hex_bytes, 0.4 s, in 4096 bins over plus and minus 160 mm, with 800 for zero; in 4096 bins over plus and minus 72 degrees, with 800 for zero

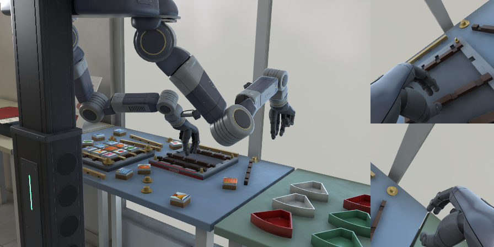R 337 342 1331, 0 100 0, 52 0 86, 42, tips 15 17 124, 24 72 125, 6 76 125, -10 40 67, -22 39 60. L 29 435 1392, 4 100 1, -56 3 -83, 19, tips 14 -29 125, 24 -63 125, 7 -63 126, -10 -42 59, -22 -41 53. Base. Camera 491, 1 23 97, 100 -2 0

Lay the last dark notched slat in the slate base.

92B6DA9297F980AAC4C697FF8468018027C88028007968028008008008008008005AE8975137DF7E98B1CE180080080080080080080080080080281083F80781083E800800800
